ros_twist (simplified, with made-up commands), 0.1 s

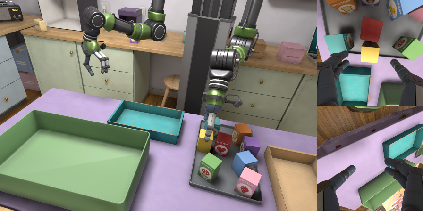R 477 -330 148, 19 42 -89, -4 91 42, 65, tips 0 -42 141, 12 40 142, -12 40 142. L 536 227 113, 0 0 -100, 97 24 0, 97, tips 0 57 146, 12 -57 147, -12 -56 147. Base. Camera 1125 312 577, -74 -36 -57, -47 88 6

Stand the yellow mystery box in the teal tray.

right_twist: {linear: {x: 0.000, y: 0.000, z: 0.000}, angular: {x: 0.00, y: 0.00, z: 0.00}}
right_gripper: {position: 0.064}
right_thumb: {thumb_x: 0.000, thumb_y: 0.000, thumb_z: 0.000}
right_index: {index_x: 0.000, index_y: 0.000, index_z: 0.000}
right_middle: {middle_x: 0.000, middle_y: 0.000, middle_z: 0.000}
left_twist: {linear: {x: 0.000, y: -0.002, z: -0.004}, angular: {x: 0.00, y: 0.00, z: 0.00}}
left_gripper: {position: 0.080}
left_thumb: {thumb_x: 0.000, thumb_y: 0.000, thumb_z: 0.000}
left_index: {index_x: 0.000, index_y: 0.026, index_z: 0.000}
left_middle: {middle_x: 0.000, middle_y: 0.000, middle_z: 0.000}
cmd_vel: {linear: {x: 0.000, y: 0.000}, angular: {z: 0.00}}
